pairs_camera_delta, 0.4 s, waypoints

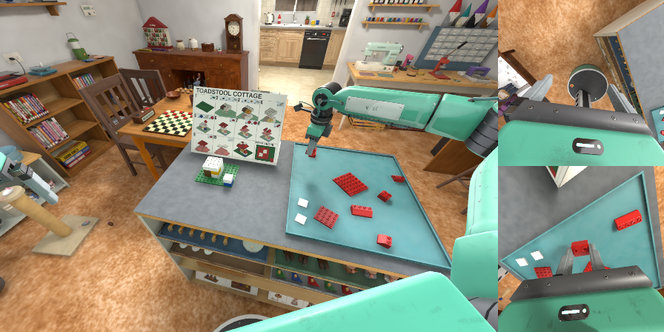R 244 -66 706, 0 73 69, 54 -58 61, 31. L -449 87 338, 0 73 68, 81 -39 43, 110. Base. Camera 560, 0 -73 -68

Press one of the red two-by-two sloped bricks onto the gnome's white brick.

R: position x=-144 y=+22 z=-23 rotation rx=-0.5 ry=-7.1 rz=-6.6 grip=-31 | L: position x=+0 y=+0 z=+0 | base forward=+0 left=+0 turn_left=+0.0
